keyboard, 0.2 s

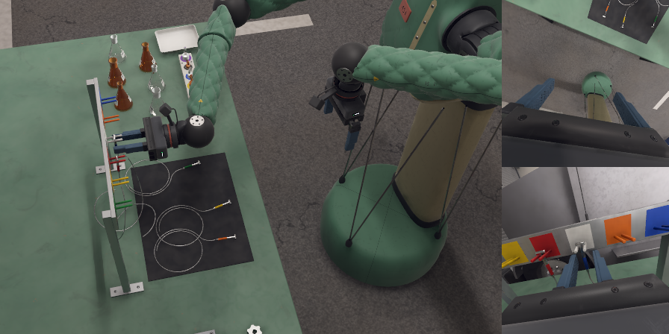R -304 1310 1053, -97 0 -23, -23 0 97, 28. L 242 1169 1004, 0 100 0, -34 0 94, 110. Camera 1631, 2 80 60, 100 -3 0

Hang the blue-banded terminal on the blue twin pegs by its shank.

R> x28
